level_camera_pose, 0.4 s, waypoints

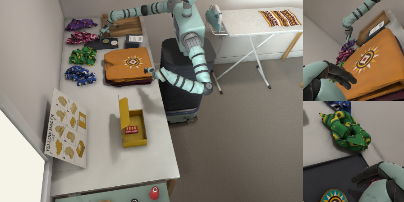R -341 1311 1615, 0 100 0, -87 0 -49, 73, tips 13 -4 105, 18 82 106, 3 82 105. L 36 1196 1083, -16 97 20, 60 26 -75, 60, tips 13 -3 104, 18 -75 106, 3 -76 105. Base. Camera 1368, 3 81 59, 100 -4 0
R415828654500600500413500451073t500500500i500500500m500500500 L509799521484597520560526425060t500500500i500500500m500500500 B500500500

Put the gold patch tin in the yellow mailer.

R415838654500600500413500451074
